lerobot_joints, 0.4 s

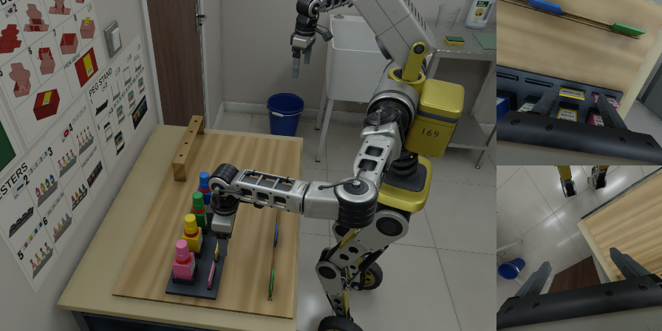R joints 132 32 -109 103 -55 87 -115, 390 -109 294, 0 0 -100, 0 100 0, 110. L joints 65 93 -72 91 91 -83 17, 341 549 97, 0 1 -100, -31 95 1, 70. Torso joints 440. Base. Camera 19 1125 899, 32 -70 -64, -90 -43 2
{"right_j1.pos": 131.8, "right_j2.pos": 31.7, "right_j3.pos": -109.1, "right_j4.pos": 103.1, "right_j5.pos": -55.0, "right_j6.pos": 87.4, "right_j7.pos": -115.3, "right_grip.pos": 100, "left_j1.pos": 65.2, "left_j2.pos": 93.1, "left_j3.pos": -71.9, "left_j4.pos": 91.4, "left_j5.pos": 90.8, "left_j6.pos": -83.5, "left_j7.pos": 16.8, "left_grip.pos": 64, "t1.pos": 440.4, "forward.pos": 0.0, "left.pos": 0.0, "turn_left.pos": 0.0}

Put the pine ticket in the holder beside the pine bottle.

{"right_j1.pos": 131.9, "right_j2.pos": 31.6, "right_j3.pos": -109.1, "right_j4.pos": 103.1, "right_j5.pos": -55.0, "right_j6.pos": 87.5, "right_j7.pos": -115.4, "right_grip.pos": 100, "left_j1.pos": 70.9, "left_j2.pos": 112.8, "left_j3.pos": -85.1, "left_j4.pos": 104.6, "left_j5.pos": 94.1, "left_j6.pos": -75.7, "left_j7.pos": 9.9, "left_grip.pos": 64, "t1.pos": 440.1, "forward.pos": 0.0, "left.pos": 0.0, "turn_left.pos": 0.0}
